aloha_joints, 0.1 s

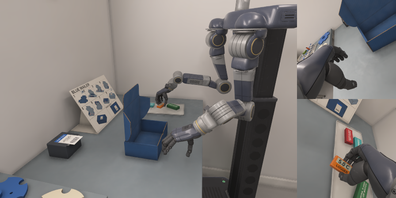R joints 0 -10 1 108 -19 -66 33, 407 -258 878, 0 0 -100, 86 -51 0, 31, tips 16 23 124, 21 70 125, 4 69 125, -13 68 122, -27 66 109. L joints 27 -7 26 110 44 -79 -59, 358 370 928, 17 -3 -98, -97 14 -18, 72, tips 15 -3 125, 21 -90 126, 4 -91 125, -13 -92 121, -27 -93 108. Torso joints 697. Base. Camera 432 1014 1388, 5 -94 -35, -100 -4 -3
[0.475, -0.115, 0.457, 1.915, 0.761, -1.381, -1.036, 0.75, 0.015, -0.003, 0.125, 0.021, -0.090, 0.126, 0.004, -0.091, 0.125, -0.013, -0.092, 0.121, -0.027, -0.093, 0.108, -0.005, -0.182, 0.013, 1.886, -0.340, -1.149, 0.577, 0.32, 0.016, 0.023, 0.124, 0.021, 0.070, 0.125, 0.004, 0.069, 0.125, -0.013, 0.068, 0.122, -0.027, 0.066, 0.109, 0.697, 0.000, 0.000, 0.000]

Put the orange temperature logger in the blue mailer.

[0.475, -0.115, 0.457, 1.915, 0.761, -1.381, -1.036, 0.75, 0.015, -0.002, 0.125, 0.021, -0.090, 0.126, 0.004, -0.091, 0.125, -0.013, -0.092, 0.121, -0.027, -0.093, 0.108, -0.015, -0.220, 0.074, 1.932, -0.147, -1.086, 0.263, 0.17, 0.017, 0.039, 0.120, 0.020, 0.060, 0.123, 0.004, 0.064, 0.123, -0.012, 0.065, 0.121, -0.027, 0.066, 0.109, 0.697, 0.000, 0.000, 0.000]
